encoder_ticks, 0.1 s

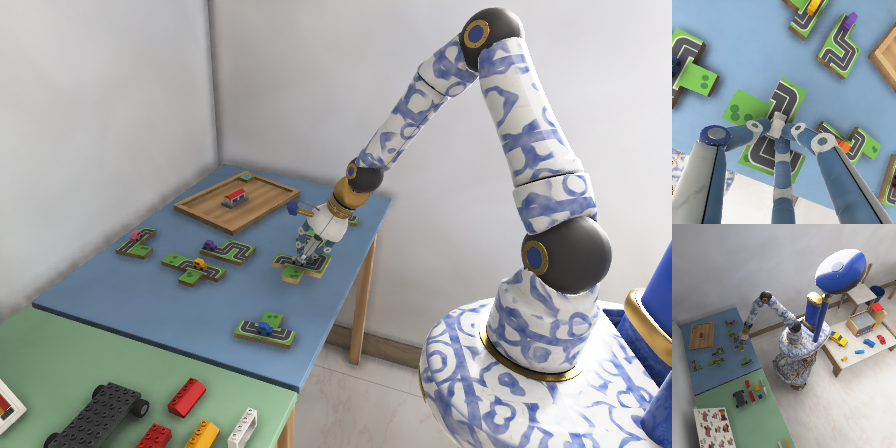R joints 71 41 26 119 9 0 44, 435 -334 834, 45 -13 -88, -28 -96 0, 8, tips 0 -25 146, 5 1 147, -5 1 147. Torso joints 534. Base. Camera 397 533 1436, -3 -86 -51, -100 -1 7
2854,2516,2343,3397,2147,2053,2543,8,0,-25,146,5,1,147,-5,1,147,534,0,0,2048

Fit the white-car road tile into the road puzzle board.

2856,2503,2345,3394,2150,2069,2545,18,0,-10,140,-17,-10,131,18,-10,131,534,0,0,2048
